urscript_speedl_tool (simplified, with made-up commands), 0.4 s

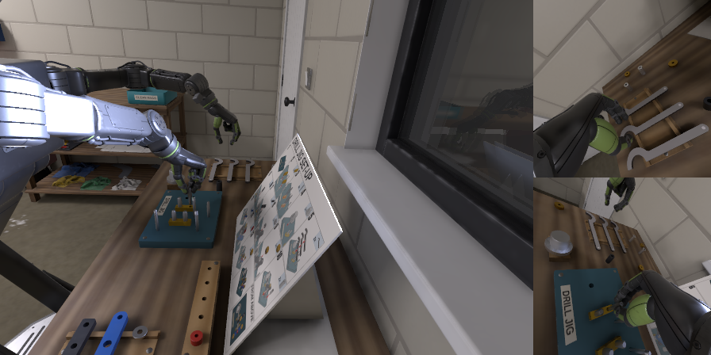R -195 387 722, 0 100 0, 67 0 75, 4, tips 15 37 124, 23 56 125, 6 56 125, -10 43 56, -22 42 51. L -132 354 1056, 0 100 0, -100 0 -6, 26, tips 15 -26 124, 24 -67 126, 6 -68 126, -10 -40 66, -21 -39 60. Base. Camera 478, 2 43 90, 100 -6 0

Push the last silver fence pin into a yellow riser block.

right: speedl(in_tool([0.000, -0.001, 0.014, -0.02, 0.03, 0.01]), a=5)
right: rq_move(254)
right: set_thumb([0.000, 0.000, 0.000])
right: set_index([0.000, 0.000, 0.000])
right: set_middle([0.000, 0.000, 0.000])
right: set_ring([0.000, 0.000, 0.000])
right: set_little([0.000, 0.000, 0.000])
left: speedl(in_tool([0.000, 0.000, 0.000, 0.00, 0.00, 0.00]), a=5)
left: rq_move(185)
left: set_thumb([0.000, 0.000, 0.000])
left: set_index([0.000, 0.000, 0.000])
left: set_middle([0.000, 0.000, 0.000])
left: set_ring([0.000, 0.000, 0.000])
left: set_little([0.000, 0.000, 0.000])
set_base([0.000, 0.000, 0.000])
